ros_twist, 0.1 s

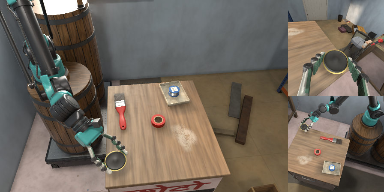R 833 338 63, 53 62 -57, 76 -65 0, 74. Camera 1200 403 754, -70 7 -71, 10 99 0

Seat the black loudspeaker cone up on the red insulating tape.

twist: {linear: {x: -0.133, y: 0.124, z: 0.096}, angular: {x: 0.01, y: -0.02, z: 0.24}}
gripper: {position: 0.064}
